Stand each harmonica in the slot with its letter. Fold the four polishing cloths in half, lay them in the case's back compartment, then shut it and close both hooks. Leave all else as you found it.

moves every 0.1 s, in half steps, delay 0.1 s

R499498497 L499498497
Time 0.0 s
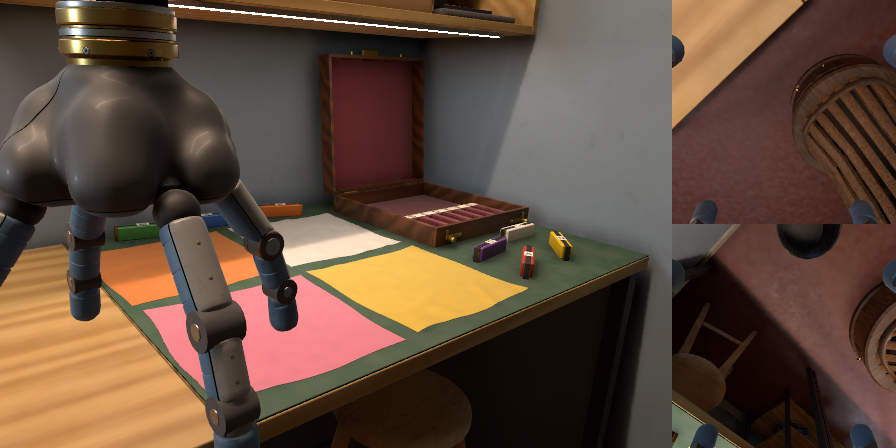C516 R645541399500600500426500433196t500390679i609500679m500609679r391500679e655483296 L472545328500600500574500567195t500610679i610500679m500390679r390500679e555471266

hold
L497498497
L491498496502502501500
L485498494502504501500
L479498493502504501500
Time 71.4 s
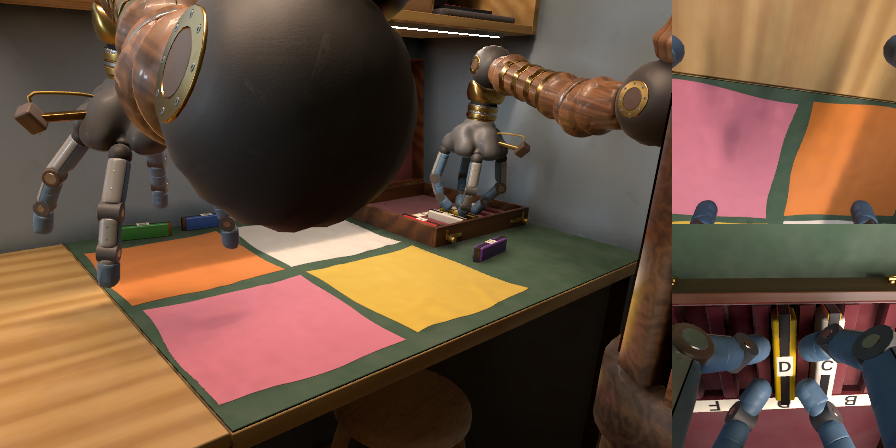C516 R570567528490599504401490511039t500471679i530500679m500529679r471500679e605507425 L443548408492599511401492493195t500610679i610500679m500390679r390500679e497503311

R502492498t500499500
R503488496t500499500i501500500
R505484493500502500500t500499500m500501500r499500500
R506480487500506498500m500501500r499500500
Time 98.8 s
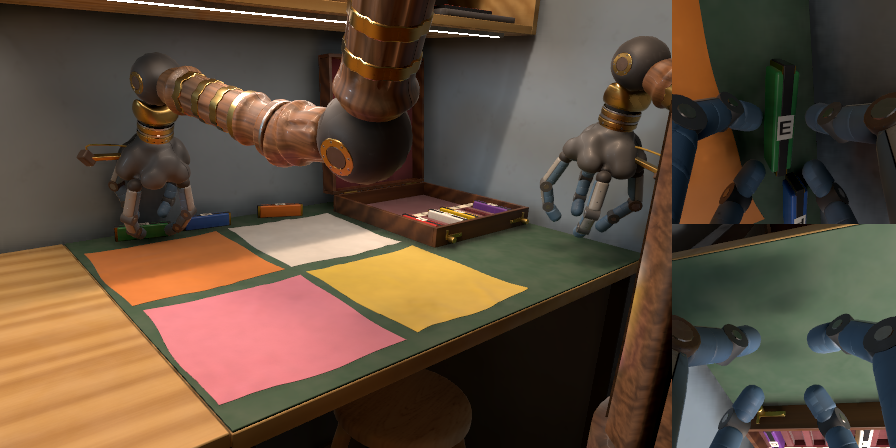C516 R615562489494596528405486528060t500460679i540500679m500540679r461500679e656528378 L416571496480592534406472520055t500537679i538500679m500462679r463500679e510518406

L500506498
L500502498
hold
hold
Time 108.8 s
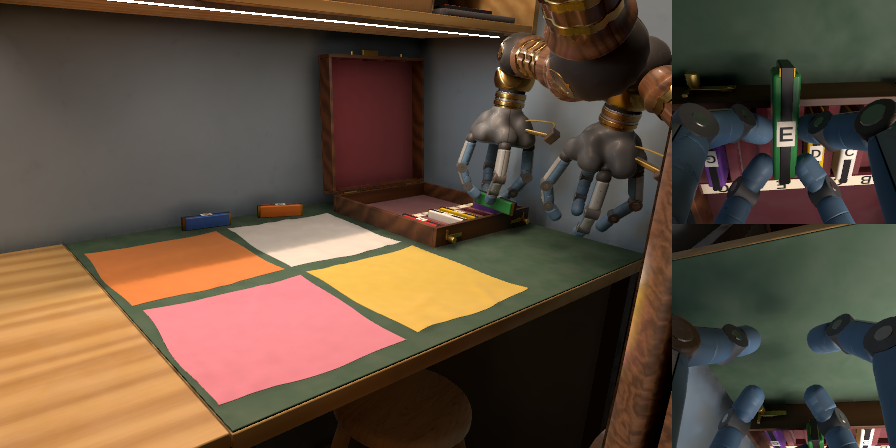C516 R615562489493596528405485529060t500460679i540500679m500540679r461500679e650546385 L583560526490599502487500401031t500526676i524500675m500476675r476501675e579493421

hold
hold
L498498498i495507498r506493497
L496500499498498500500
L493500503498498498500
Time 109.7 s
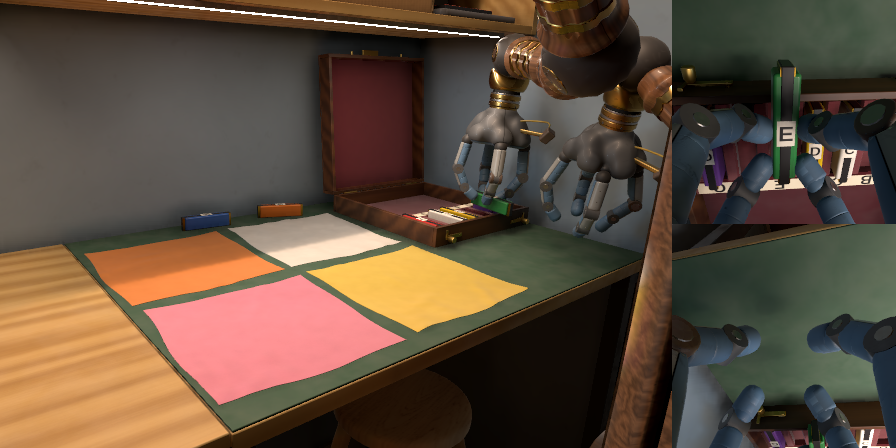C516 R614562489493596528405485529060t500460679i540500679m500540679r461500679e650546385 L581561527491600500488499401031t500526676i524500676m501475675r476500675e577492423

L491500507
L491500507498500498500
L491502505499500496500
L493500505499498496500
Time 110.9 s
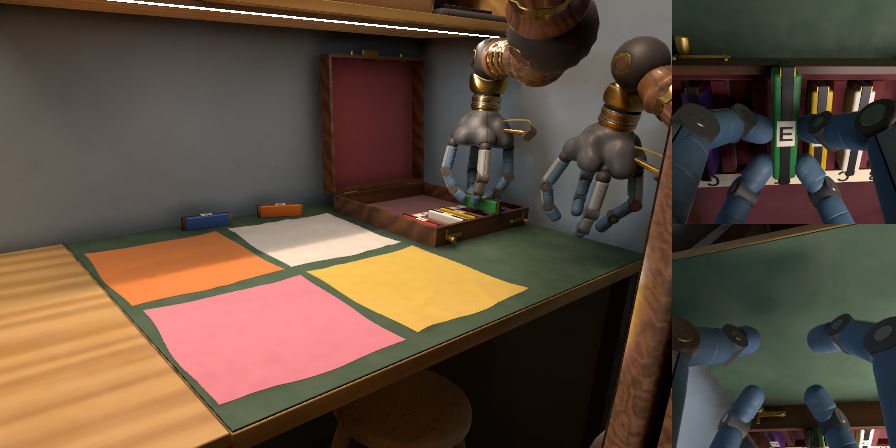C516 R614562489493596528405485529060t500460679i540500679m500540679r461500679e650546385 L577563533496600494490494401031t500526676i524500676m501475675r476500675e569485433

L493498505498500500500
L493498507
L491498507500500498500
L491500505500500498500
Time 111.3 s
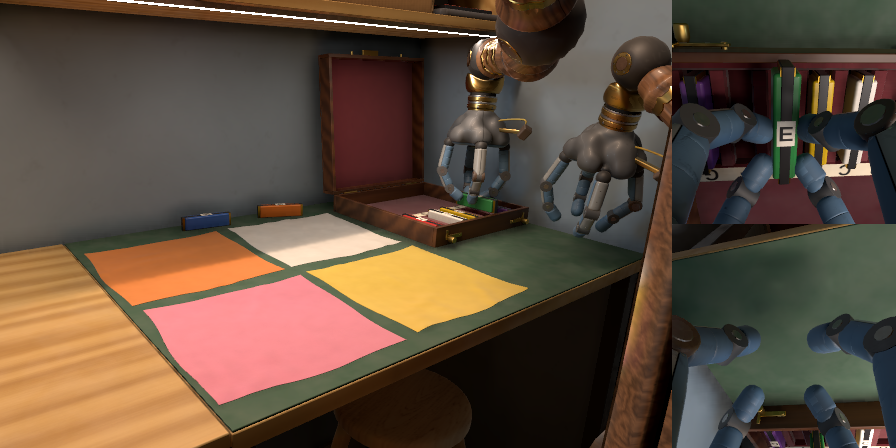C516 R614562489493596528405485529060t500460679i540500679m500540679r461500679e650546385 L575563535496600493490493401031t500526676i524500676m501475675r476500675e565482436

L493498505
L493498505
L491500503
L494506501
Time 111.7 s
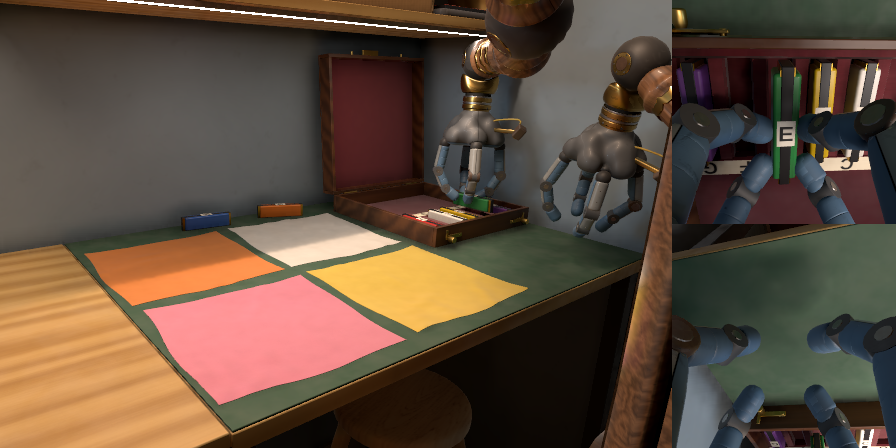C516 R614562489493596528405485529060t500460679i540500679m500540679r461500679e650546385 L574564537497600493490493401031t500526676i524500676m501475675r476500675e563481439

L496508499502500500500
L499508496504500503500
L501508494506500503500
L501506494506500503500
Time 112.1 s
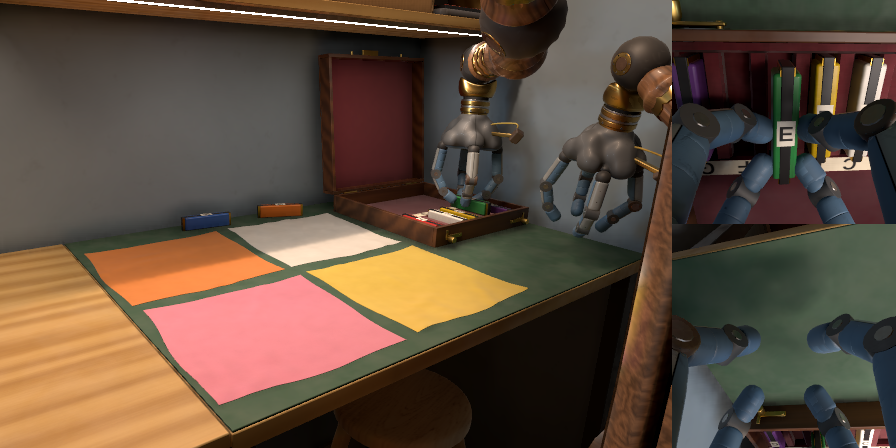C516 R614562489493596528405485529060t500460679i540500679m500540679r461500679e650546385 L573566538496600494490494401031t500526676i524500676m501475675r476500675e562481439

L501502496
L499502496
Lt500496498i494506497m492506497r505493498
hold
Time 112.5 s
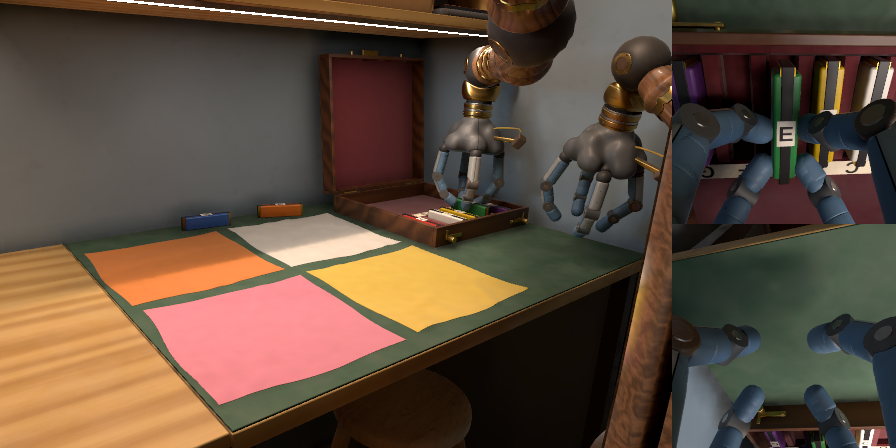C516 R615562489493596528405485529060t500460679i540500679m500540679r461500679e650546385 L573567538495600497490496401031t500526676i524500676m501475675r476500675e563483437

hold
hold
hold
L501498496
L503500496
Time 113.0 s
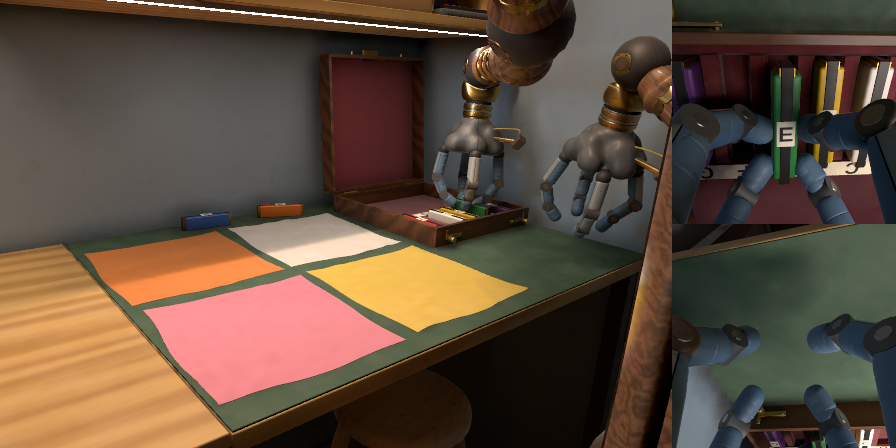C516 R614562489493596528405485529060t500460679i540500679m500540679r461500679e650546385 L573567538495600496490496401031t500526676i524500676m500475675r475500676e563483437

L501502496
L499502496
L499504496
L501504496
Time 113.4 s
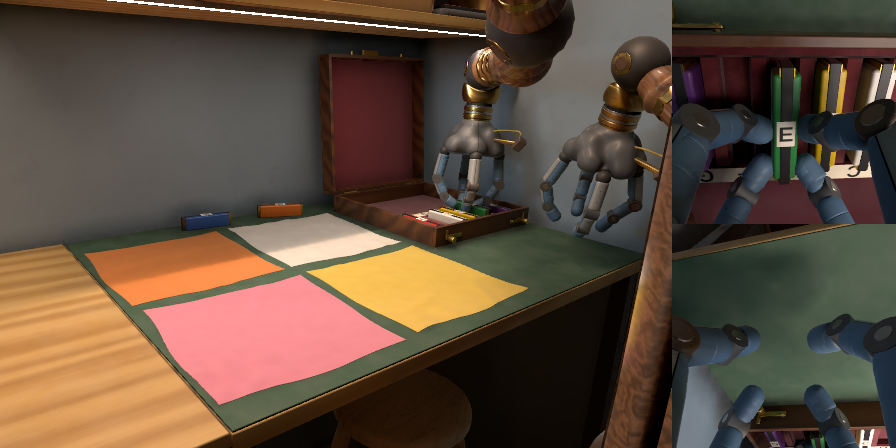C516 R614562489493596528405485529060t500460679i540500679m500540679r461500679e650546385 L574568538495600496490496401031t500526676i524500676m500475675r475500676e563483437

L501504496
L499502496
L499502496
hold
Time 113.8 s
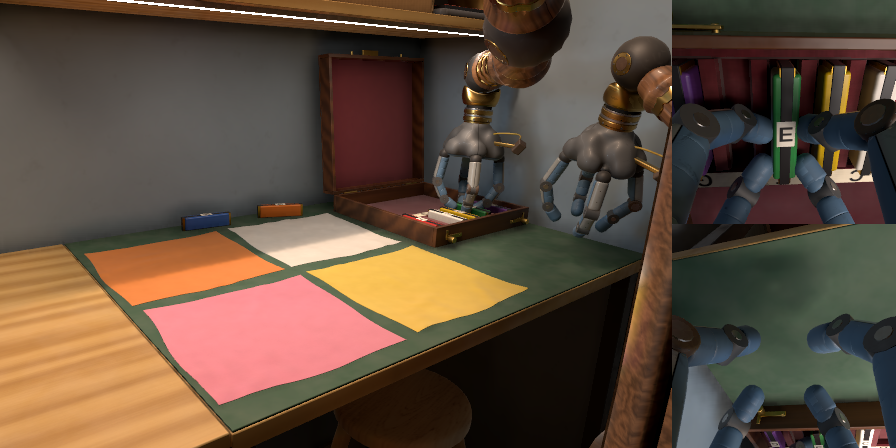C516 R614562489493596528405485529060t500460679i540500679m500540679r461500679e650546385 L574570538495600496490496401031t500526676i524500676m500475675r475500676e562483438

hold
Lt500497499i495504497m496506498r505496498
L501498496t500499499i498502499m497502499r502498499
L501496496t500501500i501500500m500499500r499500500
hold
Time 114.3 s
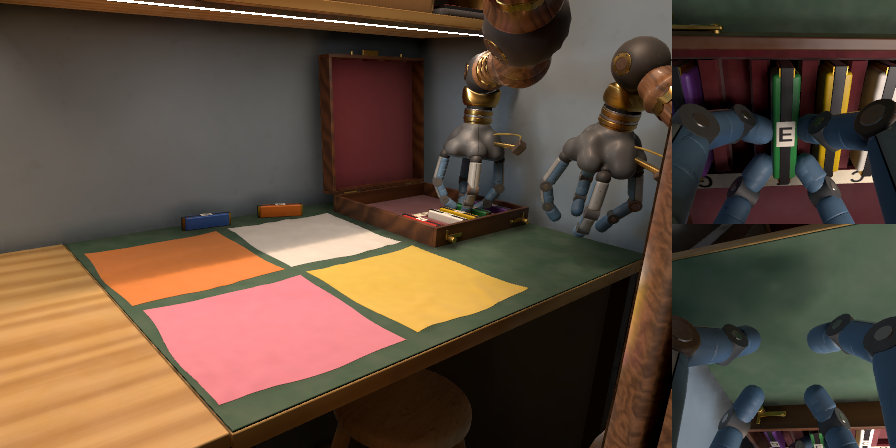C516 R614562489493596528405485529060t500460679i540500679m500540679r461500679e650546385 L574570538495600496490496401031t500526676i524499676m500475676r475500676e562483438

L500496498
hold
L499494496
Lr500499500
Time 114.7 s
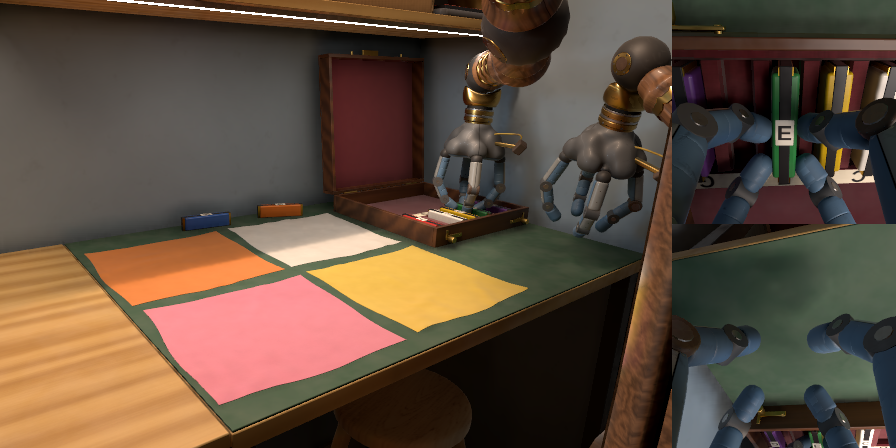C516 R614562489493596528405485529060t500460679i540500679m500540679r461500679e650546385 L574570538495600496490496401034t500527676i525499676m501474676r474501676e562483438

hold
Li499501499m499501499
Lr500498500
L499490496
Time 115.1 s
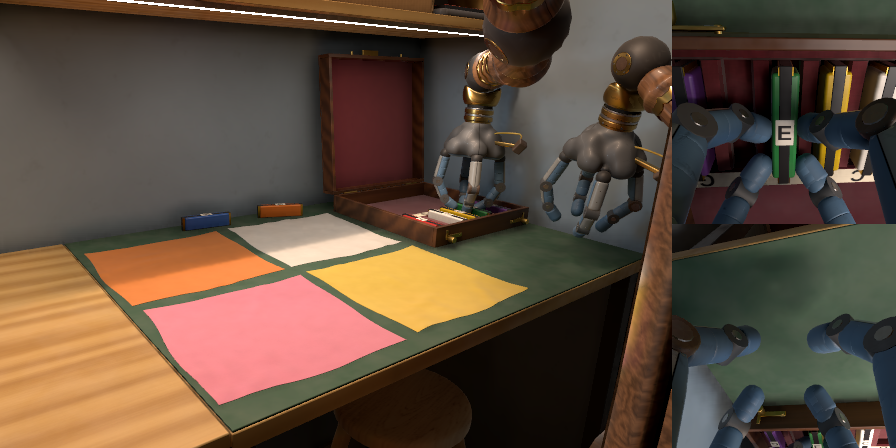C516 R614562489493596528405485529060t500460679i540500679m500540679r461500679e650546385 L574570538495600496490496401034t500527676i525499676m501474676r474501676e562483438

L499484496i499502500m498500500
L499478496
L499474496m498501500
L502478488
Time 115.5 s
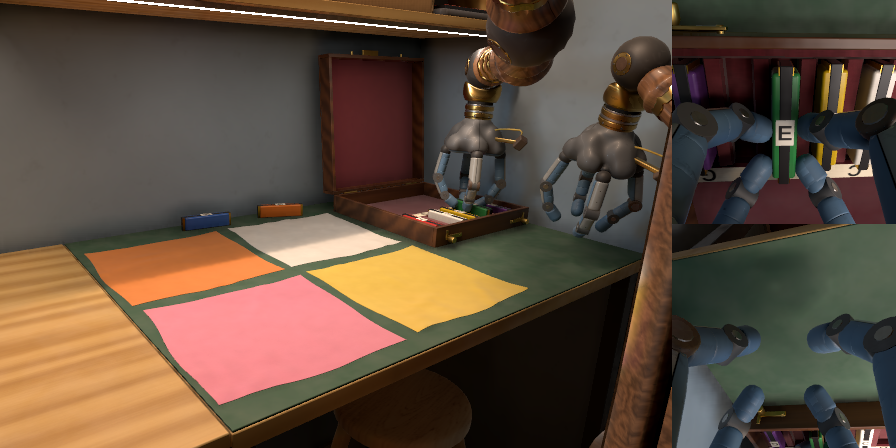C516 R614562489493596528405485529060t500460679i540500679m500540679r461500679e650546385 L574567538495600497490496401034t500527676i525500676m500474676r474500676e564483437

L504484484
L504492486m499501499
hold
hold
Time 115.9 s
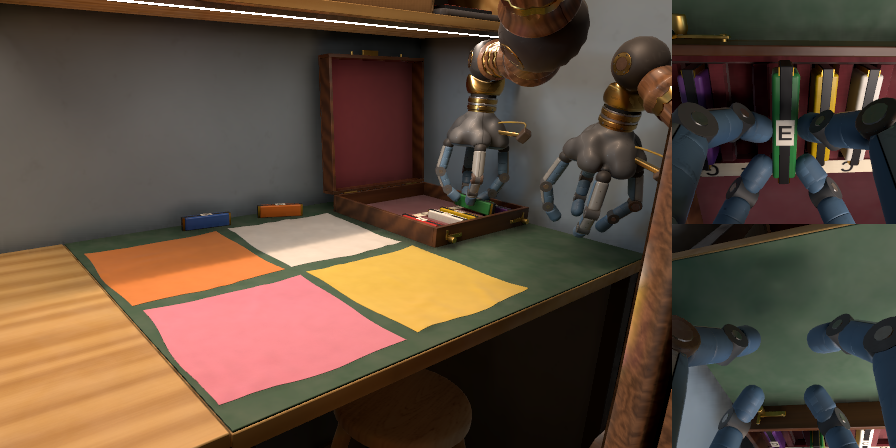C516 R615562489493596528405485529060t500460679i540500679m500540679r461500679e650546385 L575564536495600497490496401034t500527676i525500676m500474676r474500676e567485434

Lt500499499i498502499
hold
hold
L498498498
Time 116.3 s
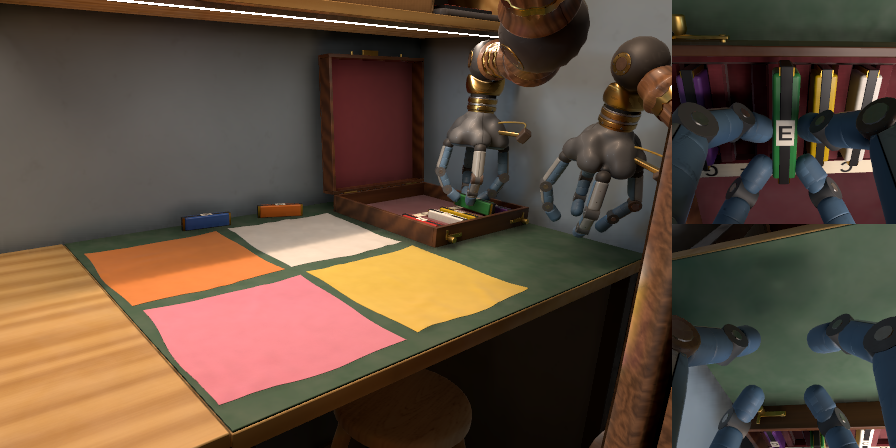C516 R614562489493596528405485529060t500460679i540500679m500540679r461500679e650546385 L575564536495600496490496401034t500527676i525500676m500474675r474500676e567485434

L498500500
L496502501
L493504503m499502500
L494506501r501498500
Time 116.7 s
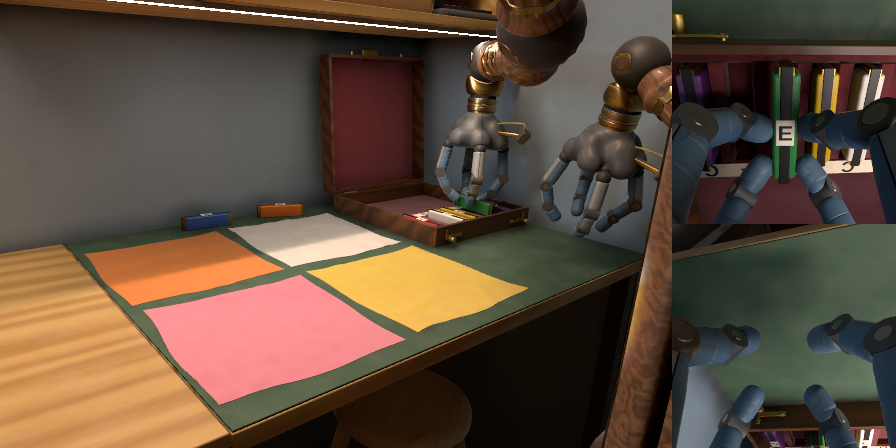C516 R614562489493596528405485529060t500460679i540500679m500540679r461500679e650546385 L575565536495600496490496401034t500527676i525500676m500474675r474500676e566484435

L496508499t500499500
L498508500r501498499
L498506500
L496508497
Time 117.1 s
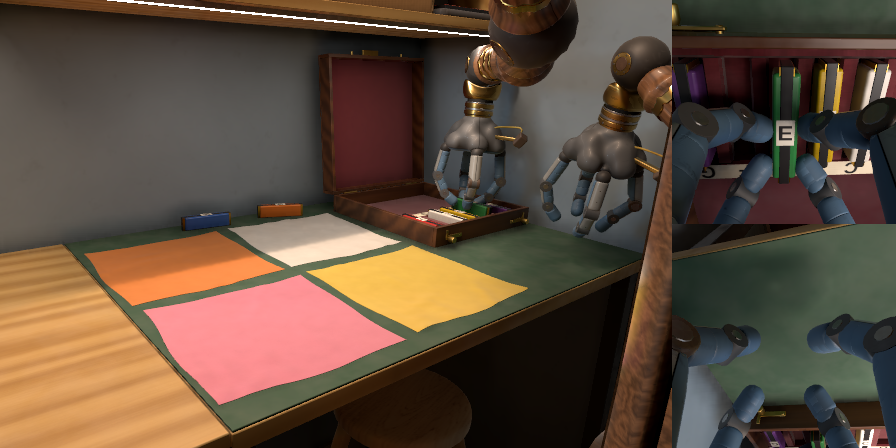C516 R614562489493596528405485529060t500460679i540500679m500540679r461500679e650546385 L574567537495600496490496401034t500527676i525500676m500474676r474500676e564484437

L496510497
L499510496i498501499m499501499
L501506496r502498500
hold
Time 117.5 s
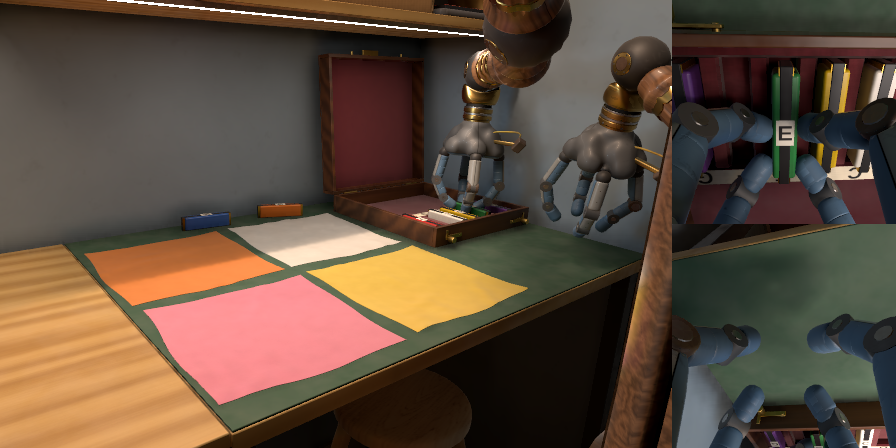C516 R614562489493596528405485529060t500460679i540500679m500540679r461500679e650546385 L574569538495600496490496401033t500527676i525500676m500474676r474500676e562483438

L499500496
hold
Lm498502499
hold
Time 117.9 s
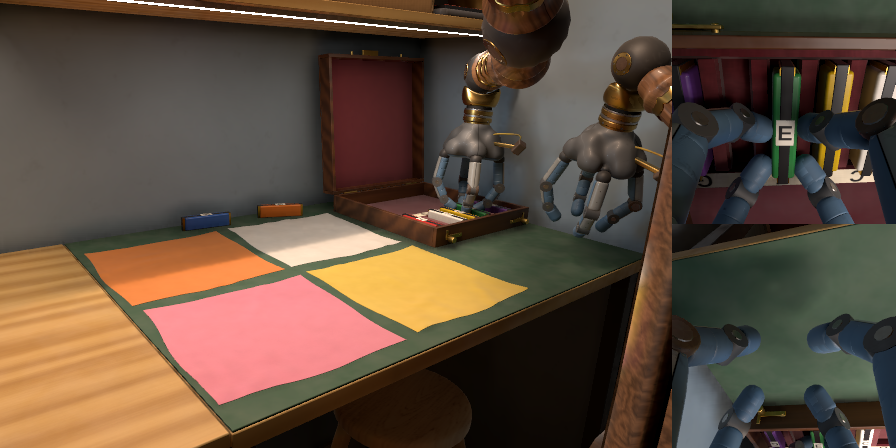C516 R615562489493596528405485529060t500460679i540500679m500540679r461500679e650546385 L574570538495600497490496401034t500527676i525500676m501474676r475499676e562484438

hold
Lt500504500i503501499m498497499r496499500
L501496496t500505500i504501499m498496499r495500500
Li504501499m498496499r494500499
L500496498t500503500i503500500m499497500r495500500
Li501499501m501499501
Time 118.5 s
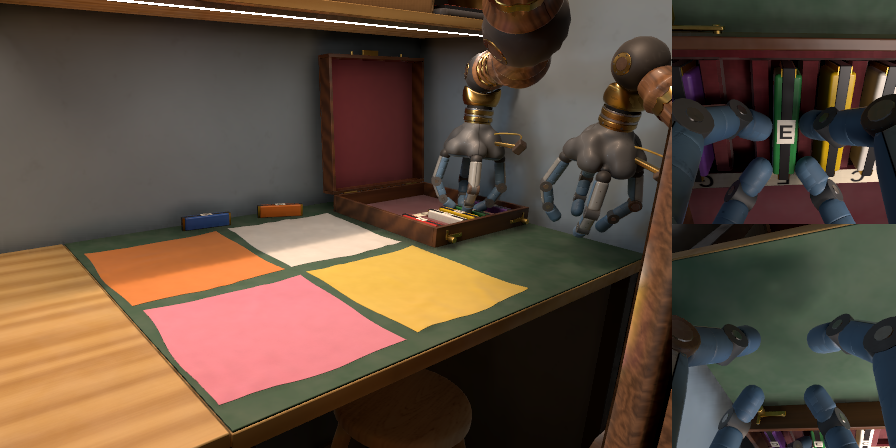C516 R614562489493596528405485529060t500460679i540500679m500540679r461500679e650546385 L574570538495600496490496401041t500531676i528501675m499471675r471499675e562483438

L498496498t500499500r499500501
Lr500501501
L499496496r501501501
hold
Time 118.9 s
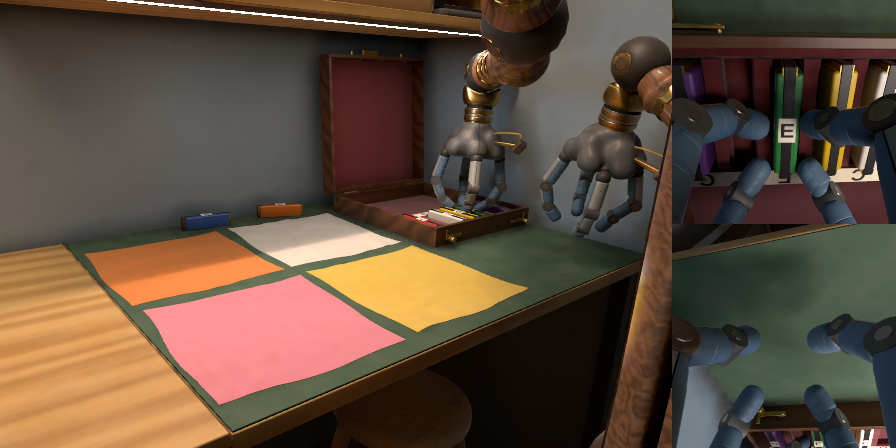C516 R614562489493596528405485529060t500460679i540500679m500540679r461500679e650546385 L574570538495600496490496401042t500531676i529500676m500469676r469500676e562483438

hold
hold
L499496496
L499494496
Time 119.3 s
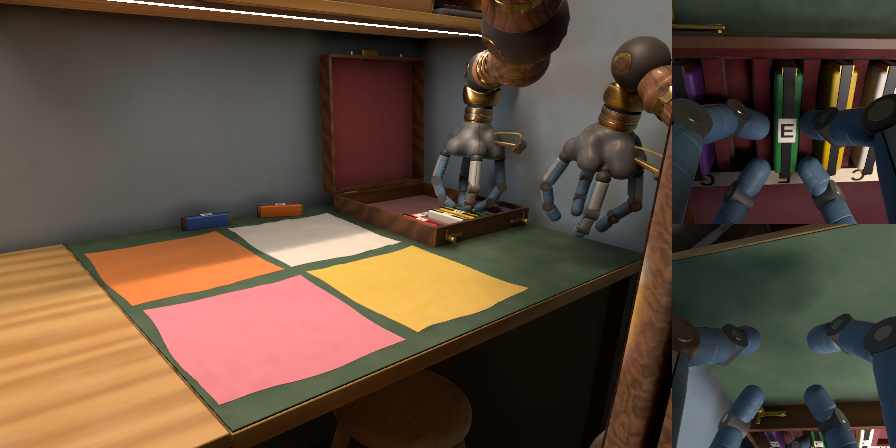C516 R614562489493596528405485529060t500460679i540500679m500540679r461500679e650546385 L574570538495600496490496401042t500531676i529500676m500469676r470500676e562483438

L499490496
L499486496
L499482494i501500500r499500500
L498478490502502502500t500504501i505500501m500496501r496500501
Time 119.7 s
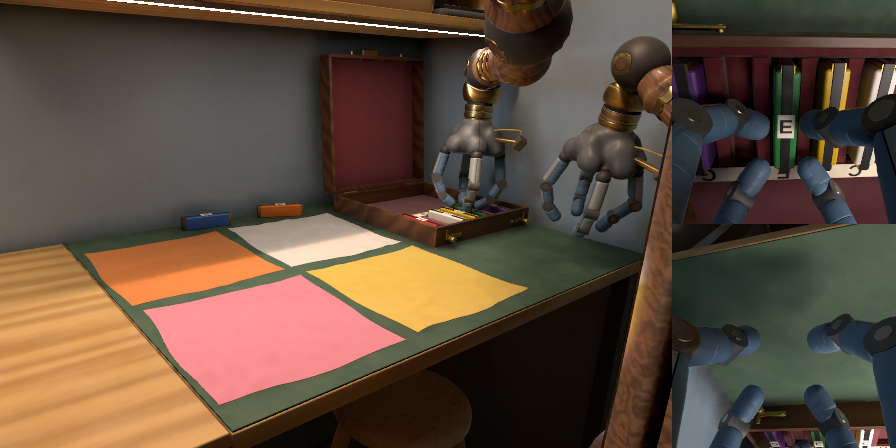C516 R614562489493596528405485529060t500460679i540500679m500540679r461500679e650546385 L574567538495600496490496401042t500531676i529500676m500469676r470500676e563483438

L497480479502504502500t500505502i507500502m500494502r494500502e530514474
L497482469504508503500t500507503i508500503m500492503r493500502
L495486455505512505500t500506502i507500502m500493502r493500502
L490492444507516505500t500505501i505500501
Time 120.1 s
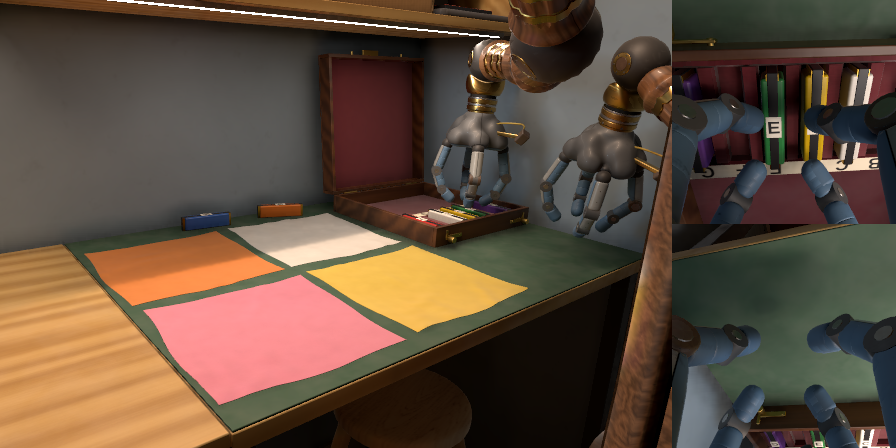C516 R615562489493596528405485529060t500460679i540500679m500540679r461500679e650546385 L573564533493600499485498401055t500537678i537500678m500463678r463500678e570488431

L487494437507520505500t500505500i506500500m500495500r494500500
L483496437507522507500t500503500i503500500m500497500r497500500
L476498446507522509500t500504500i504500500m500496500r496500500
L467498454505524509500e499546451
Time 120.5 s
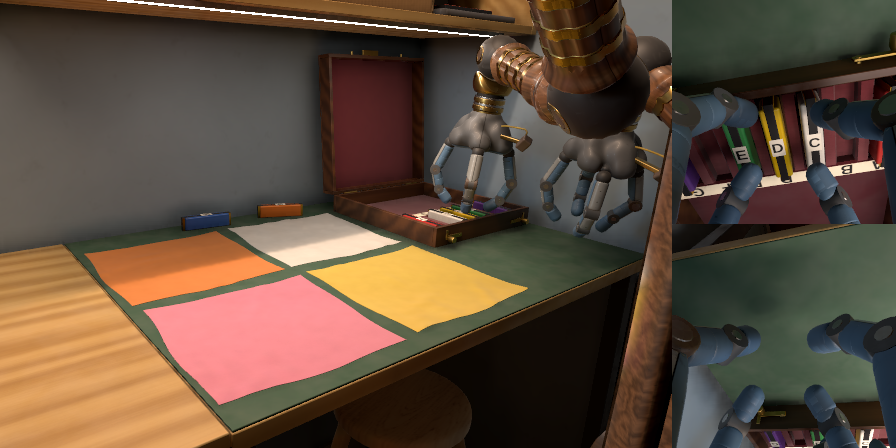C516 R614562489493596528405485529060t500460679i540500679m500540679r461500679e650546385 L570562521490599507470504405065t500543679i542500678m500458678r458500679e577504414

L455498463503526509500e491538464
L448498470501526508500t500501500i502500500m500498500r498500500
L445498475499526508500
L443498477500528510500
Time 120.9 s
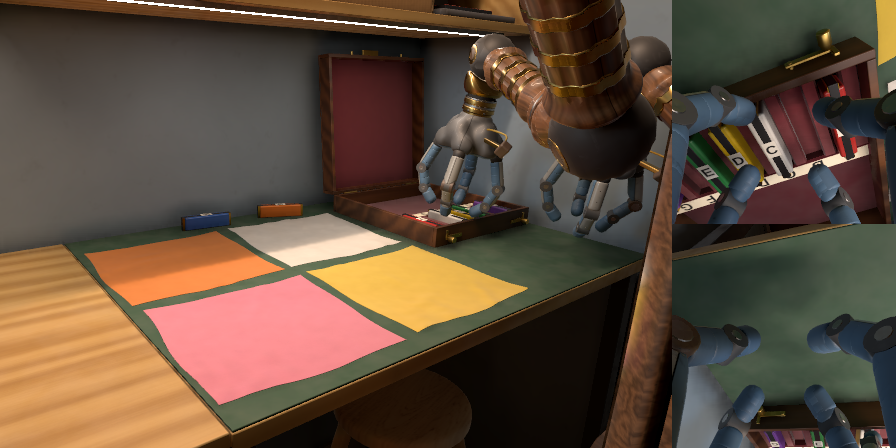C516 R614562489493596528405485528060t500460679i540500679m500540679r461500679e650546385 L560562513486598512451504413070t500545679i545500678m500455678r455500679e575514404

L443500477500528510500
L441498477501528508500t500501500i501500500r499500500
L441498477501528508500e472532482
L441498477501528508500e473530480
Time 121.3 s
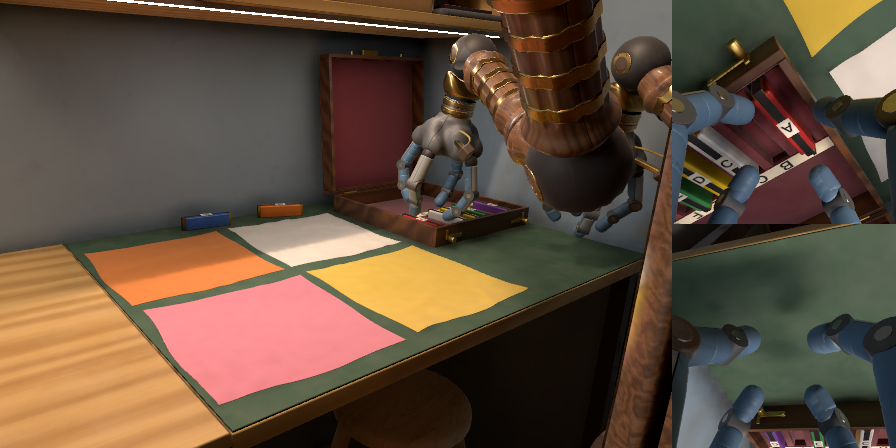C516 R614562489493596528405485529060t500460679i540500679m500540679r461500679e650546385 L547562509482597516433500426072t500546679i546500678m500454678r454500679e568523399

L443498479501528508500
L443498479500526510500t500501500m500499500r499500500
L443500477500526510500
L443500479501528508500
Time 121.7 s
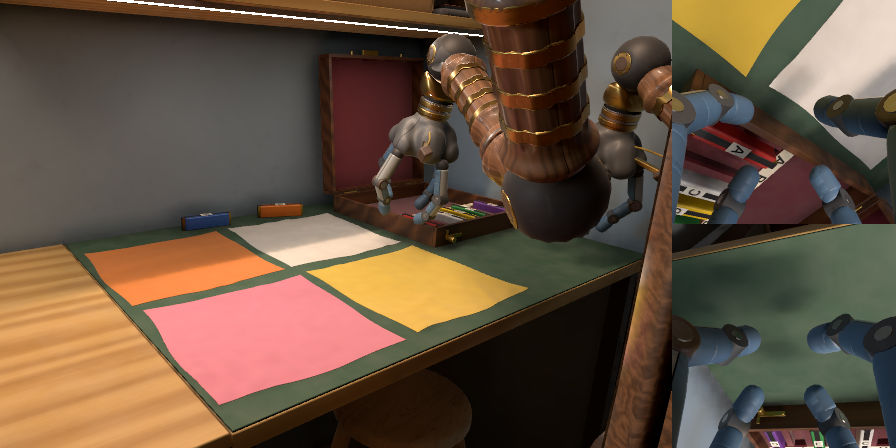C516 R614562489493596528405485529060t500460679i540500679m500540679r461500679e650546385 L534562505480596521419496442073t500547679i546500679m500454678r453500679e561530393

L442498483501528508500
L441498489501528508500t500499500r501500500e470518487
L443500499501528508500e474510498
L446500512499528506500t500498500i499500500m500501500r502500500e474504508
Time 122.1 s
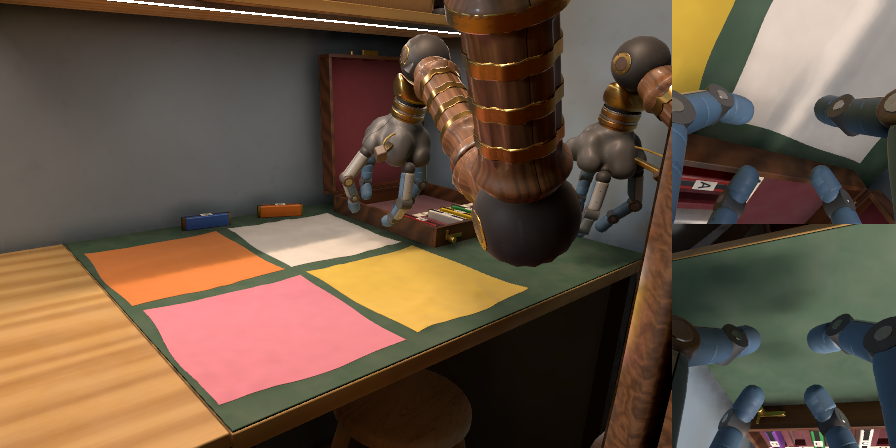C516 R614562489493596528405485529060t500460679i540500679m500540679r461500679e650546385 L521562502479594526408490461073t500547679i546500679m500454678r453500679e552535389

L446500520499528506500t500497499i496500499m500504499r505500499e479498519
L449500527499528508500t500498500i499500500m500501500r502500500
L449500531501528508500t500498500i498500500m500502500r503500500
L448500533501528506500t500495499i494500499m500506499r507500498
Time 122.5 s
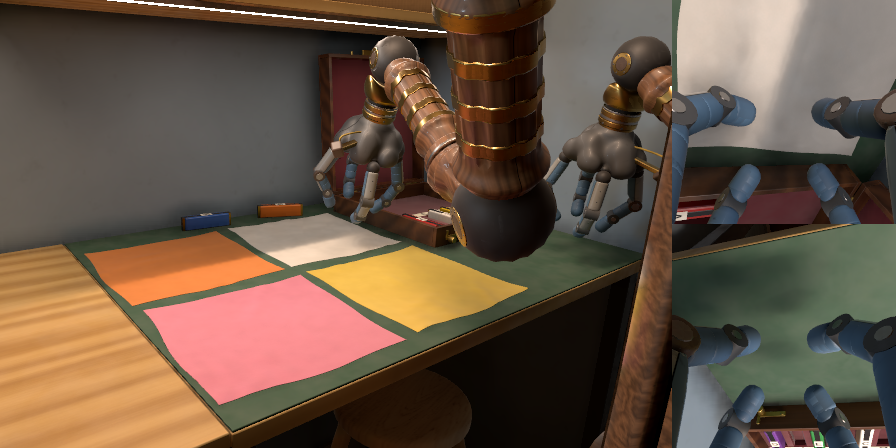C516 R614562489493596528405485529060t500460679i540500679m500540679r461500679e650546385 L510562508480594529403485483069t500544678i544500678m500456678r457500678e547535393

L448500533499528506500t500500501i500500501m500499500r501500500
L446502532499528508500t500497499i496500499m500504499r504500499
L446500532501528508500t500501501i500500501m500500501r498500501e481488529
L448498533501528508500t500498499i497500499m500503500r502500500
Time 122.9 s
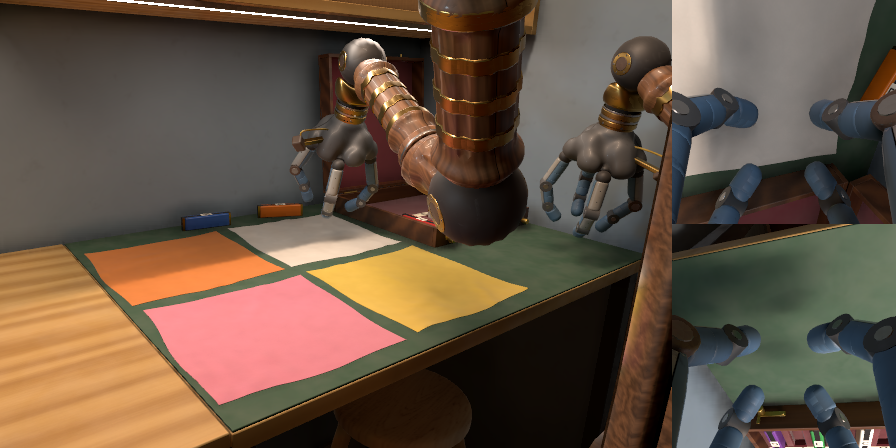C516 R614562489493596528405485529060t500460679i540500679m500540679r461500679e650546385 L498563516482593532402479505063t500541678i541500678m500458678r460500678e542533400

L451500531501528506500t500500501i500500501m500499501r499500501
L451500531501526506500t500498500i498500500m500502500r502500500
L455500531501524506500t500495499i493500498m500506498r507500498
L459500532499520506500t500499500i499500500m501500500r500499500
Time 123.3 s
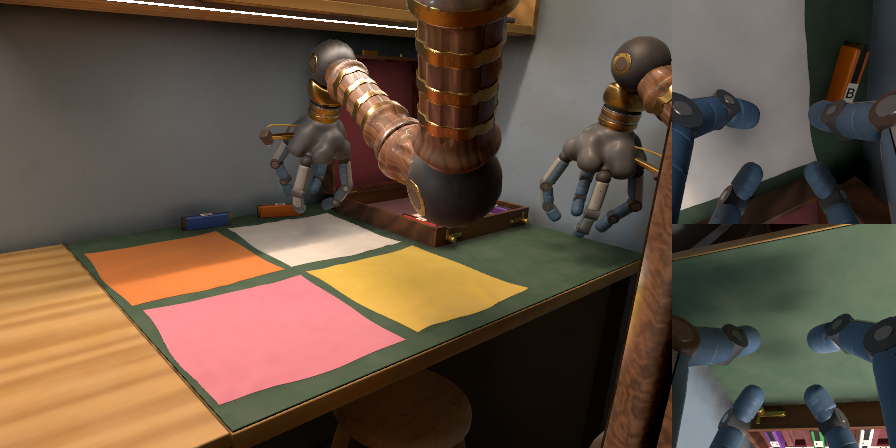C516 R614562489493596528405485529060t500460679i540500679m500540679r461500679e650546385 L487563524485592535407475526061t500540679i540500678m500460678r461500678e537530407

L465498533499512504500t500497499i496500499m500504499r504500499e486476536
L472498534502506502500t500500501i502500502m500499502r498500502
L479498533502504500500t500499500i499500500m500501500r501500500
L479498531t500496499i494500498m500506498r506500498
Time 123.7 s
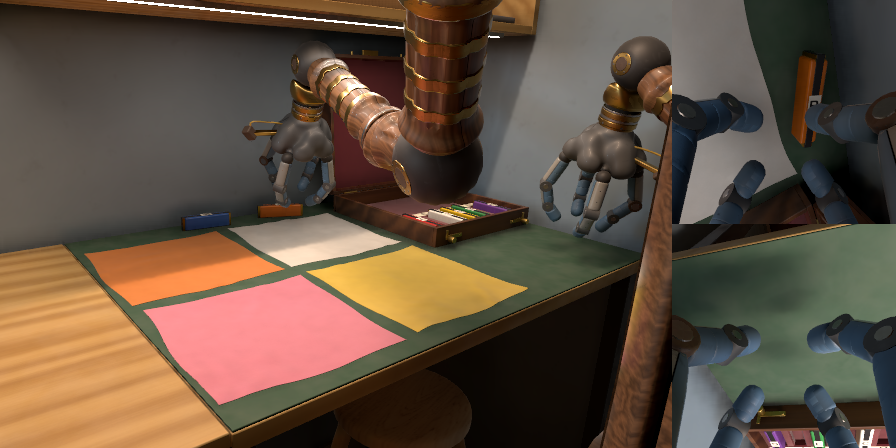C516 R615562489493596528405485529060t500460679i540500679m500540679r461500679e650546385 L480564532486592535410473534056t500537678i537500678m500462678r463500678e533525415

L484498526t500501500i501500500m500500501r499500500
L489498517m500498501r497500501
L495496509
L497498504
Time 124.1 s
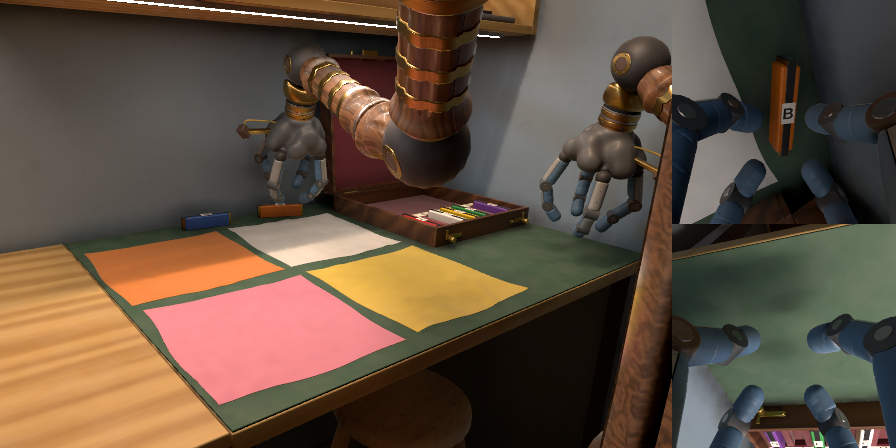C516 R614562489493596528405485529060t500460679i540500679m500540679r461500679e650546385 L477563538486592536410473535055t500538678i537500678m500463679r463500678e530521420

hold
hold
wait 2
L498500500
L498504502
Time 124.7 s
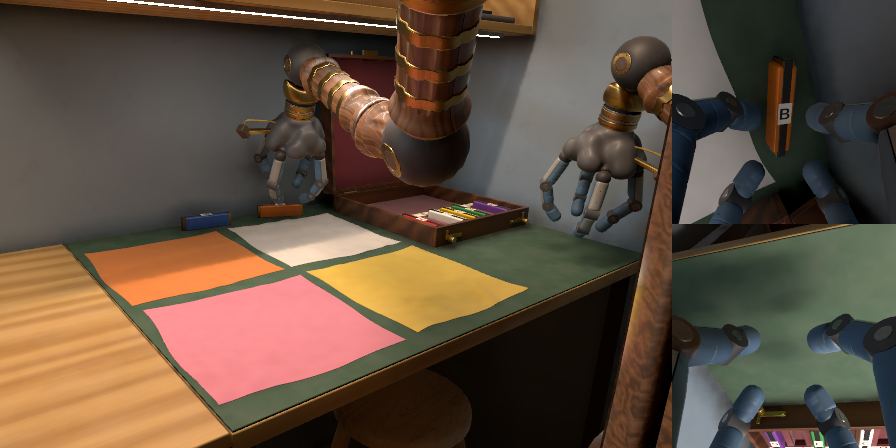C516 R614562489493596528405485529060t500460679i540500679m500540679r461500679e650546385 L477564538486592536410473534057t500538678i538500678m500462679r462500679e530521420

L499506504
L499506506
L499506506
L499506504
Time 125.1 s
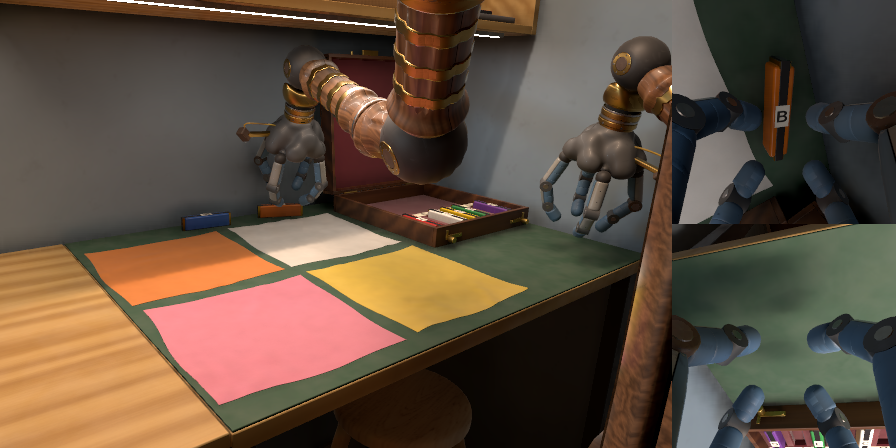C516 R614562489493596528405485529060t500460679i540500679m500540679r461500679e650546385 L477565540486592536410473534057t500538678i538500678m500462679r462500679e529520421

L500506502
L498508502
L498508500
L498508500
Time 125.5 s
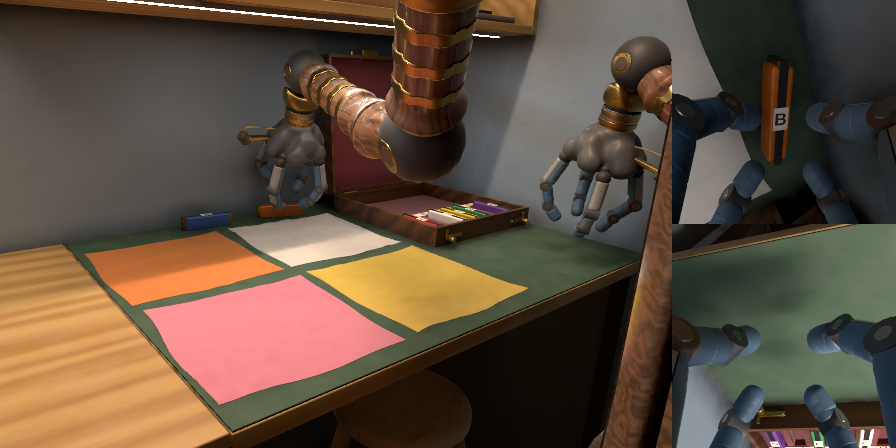C516 R614562489493596528405485529060t500460679i540500679m500540679r461500679e650546385 L477567541486592536410473534057t500538678i538500678m500462679r462500679e529520422

L500510498
L500510498
L498510498e504498503
L498508498
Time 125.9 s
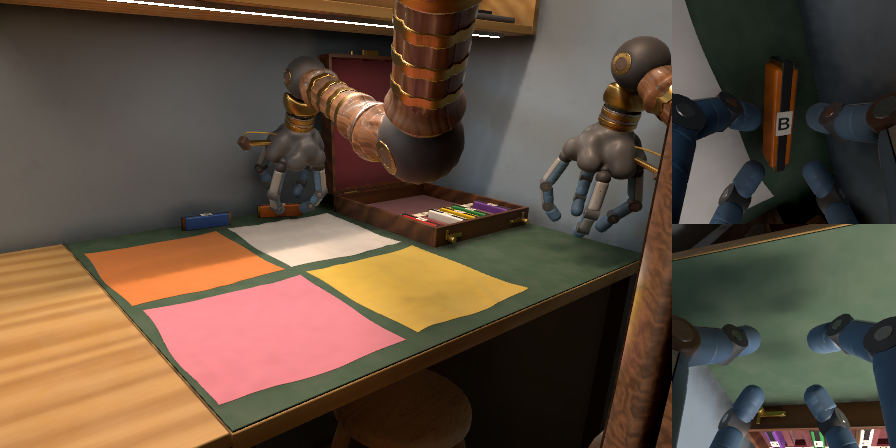C516 R614562489493596528405485529060t500460679i540500679m500540679r461500679e650546385 L477570541486592536410473534057t500538678i538500678m500462679r462500679e528520421

L500508498
L498508498
L499508496
L501506496
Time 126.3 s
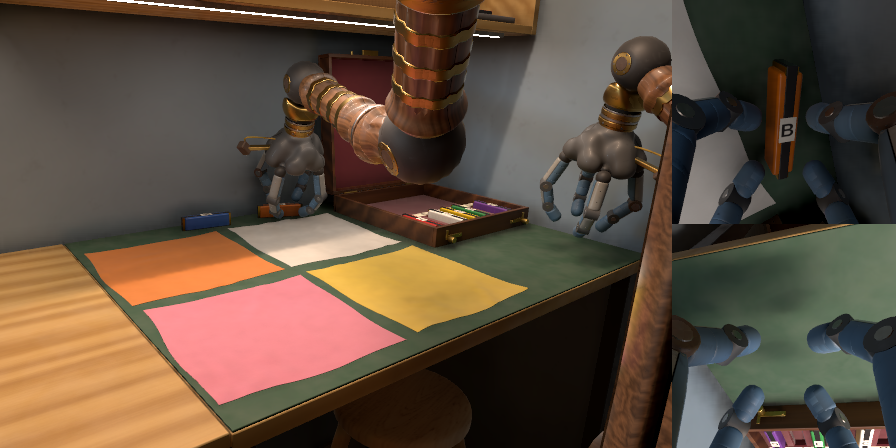C516 R614562489493596528405485529060t500460679i540500679m500540679r461500679e650546385 L477572541486592536410473534057t500538678i538500678m500462679r462500679e529520421

L500502498
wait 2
Lt500499500i499500500m500502500r501500500
hold
Lt500496499i494500498m500506498r506500498
L498500498t500497500i497500500m500502500r503500500
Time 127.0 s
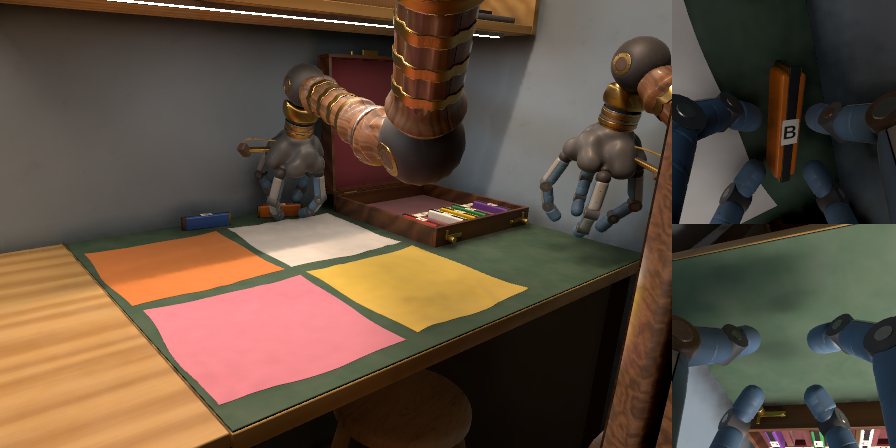C516 R614562489493596528405485529060t500460679i540500679m500540679r461500679e650546385 L477573541486592536410473534054t500537678i537500678m500463679r463500678e529521421

Lt500498499i496500499m500504499r504500499
Lt500501501i502500501m500499501r499500501
Lt500499500i499500500m500501500r501500500
Lt500496499i494500498m500506498r506500498
L500500498t500497501i498500501m500503501r503500501
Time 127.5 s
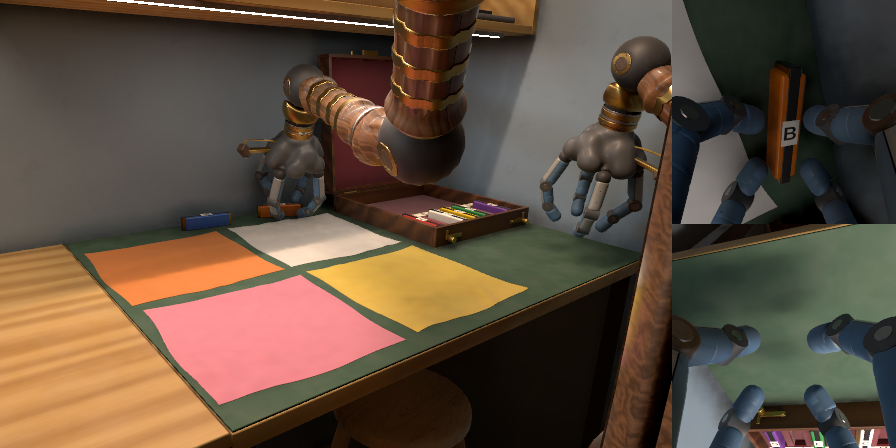C516 R614562489493596528405485529060t500460679i540500679m500540679r461500679e650546385 L477573541486592536410473534049t500535678i534500678m500466678r466500678e528521421

Lt500497501i498500501m500502501r502500501
L499500496t500497501i499500502m500496502r502500502
L499500496t500499499i498500499m500502499r502500499
Lt500494497i492500496m500510496r509500496
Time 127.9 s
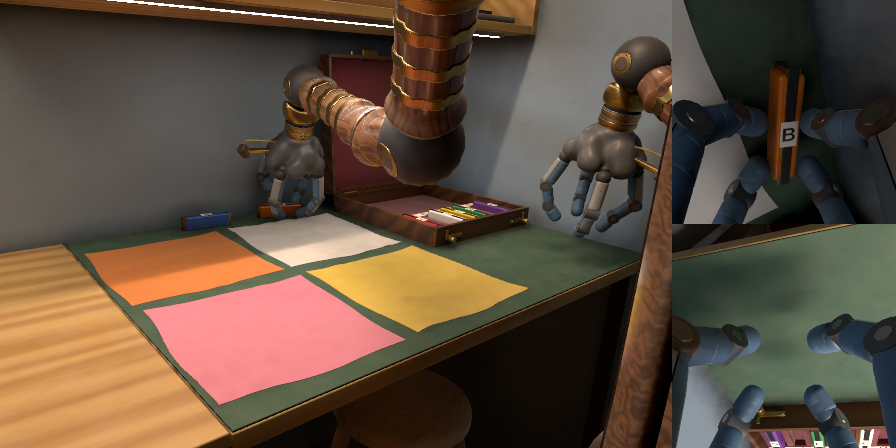C516 R614562489493596528405485529060t500460679i540500679m500540679r461500679e650546385 L477574541486592536410473534042t500530679i531500679m500468679r470500679e528521421

L500500498t500490496i486500494m500516494r514500494
Lt500490496m500514494r513500494
hold
L498498498i492502496m497509496r508498496
